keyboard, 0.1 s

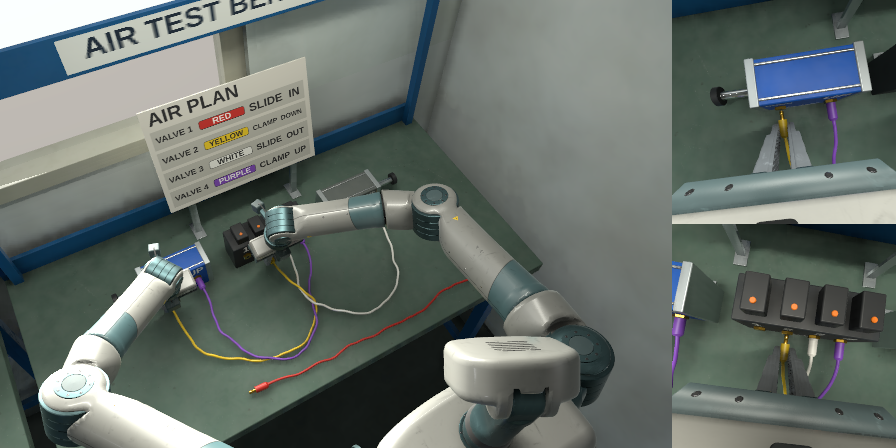R -99 1322 799, -14 96 24, 86 0 52, 14. L -339 1323 655, -14 96 23, 86 0 51, 14. Base. Camera 2235, 4 82 57, 100 -5 0

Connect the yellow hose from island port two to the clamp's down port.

R> a1 w1 x14 L> a1 w2 x14
